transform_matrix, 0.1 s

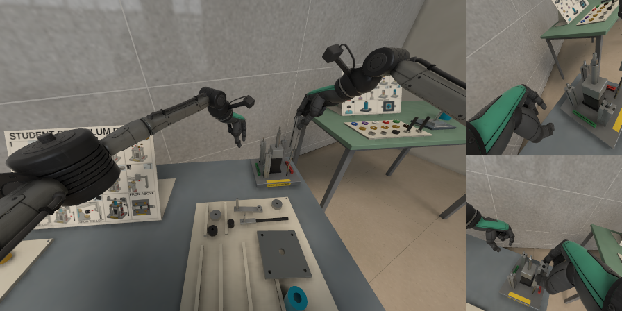R 684 -144 1004, -4 41 -91, 99 15 2, 7, tips 16 31 124, 16 61 126, 7 45 63, -10 43 56, -22 42 51. L 739 42 902, -4 -17 -98, -96 29 -1, 19, tips 15 -23 124, 15 -71 125, 6 -43 74, -10 -40 66, -22 -39 59. Base. Head 6 21. Camera 204 10 1208, 81 10 -57, 10 -99 -3
right matrix: -0.143 0.989 -0.044 0.684 0.901 0.148 0.408 -0.144 0.410 0.019 -0.912 1.004; gripper: 0.007; thumb: 0.016 0.031 0.124; index: 0.016 0.061 0.126; middle: 0.007 0.045 0.063; ring: -0.010 0.043 0.056; little: -0.022 0.042 0.051
left matrix: -0.284 -0.958 -0.045 0.739 -0.942 0.287 -0.174 0.042 0.180 -0.008 -0.984 0.902; gripper: 0.019; thumb: 0.015 -0.023 0.124; index: 0.015 -0.071 0.125; middle: 0.006 -0.043 0.074; ring: -0.010 -0.040 0.066; little: -0.022 -0.039 0.059
base: 0.000 0.000 0.000
head: 0.107 0.362

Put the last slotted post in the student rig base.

right matrix: -0.141 0.989 -0.044 0.684 0.902 0.147 0.407 -0.144 0.409 0.018 -0.912 0.996; gripper: 0.000; thumb: 0.018 0.047 0.119; index: 0.018 0.045 0.121; ring: -0.011 0.042 0.056
left matrix: -0.284 -0.958 -0.044 0.739 -0.942 0.287 -0.174 0.041 0.180 -0.008 -0.984 0.902; index: 0.015 -0.070 0.125; ring: -0.010 -0.040 0.065; little: -0.021 -0.039 0.059
